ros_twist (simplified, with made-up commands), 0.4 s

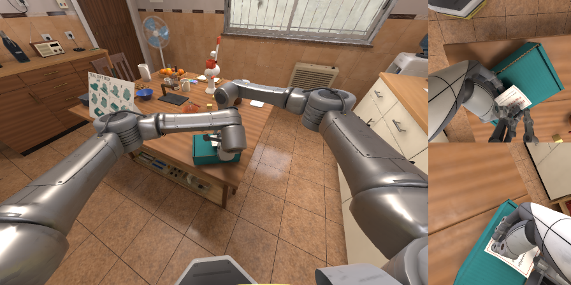R 698 -71 100, 5 58 -82, 2 -82 -58, 5, tips 17 40 134, 25 61 135, 7 61 135, -11 43 71. L 610 -79 113, 94 0 -33, 33 0 94, 25, tips 15 -29 134, 25 -73 136, 7 -66 133, -11 -43 71. Base. Head -5 44. Camera 136 -8 592, 71 -6 -70, -8 -100 0

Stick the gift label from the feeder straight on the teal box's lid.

right_twist: {linear: {x: -0.001, y: -0.002, z: -0.010}, angular: {x: 0.00, y: 0.00, z: 0.00}}
right_gripper: {position: 0.005}
right_thumb: {thumb_x: 0.000, thumb_y: 0.000, thumb_z: 0.000}
right_index: {index_x: 0.000, index_y: 0.000, index_z: 0.000}
right_middle: {middle_x: 0.000, middle_y: 0.000, middle_z: 0.000}
right_ring: {ring_x: 0.000, ring_y: 0.000, ring_z: 0.000}
left_twist: {linear: {x: -0.009, y: 0.000, z: -0.001}, angular: {x: 0.00, y: 0.00, z: 0.00}}
left_gripper: {position: 0.036}
left_thumb: {thumb_x: 0.000, thumb_y: 0.000, thumb_z: 0.000}
left_index: {index_x: 0.000, index_y: 0.002, index_z: 0.000}
left_middle: {middle_x: -0.002, middle_y: -0.014, middle_z: 0.001}
left_ring: {ring_x: 0.000, ring_y: 0.000, ring_z: 0.000}
cmd_vel: {linear: {x: 0.000, y: 0.000}, angular: {z: 0.000}}
head: {pan: 0.00, tilt: 0.00}
